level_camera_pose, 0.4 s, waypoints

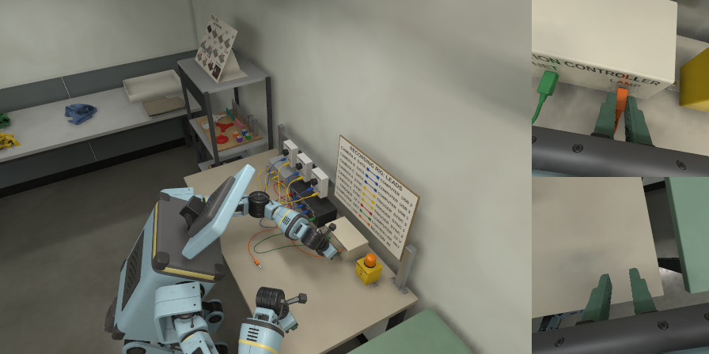R 36 1165 646, 31 94 16, 45 0 -89, 25. L 258 1264 1029, 58 76 29, 44 1 -90, 13. Base. Camera 1310, -3 63 78, 100 4 0
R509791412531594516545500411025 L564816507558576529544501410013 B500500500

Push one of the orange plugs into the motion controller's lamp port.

L566816508559575529544500410000
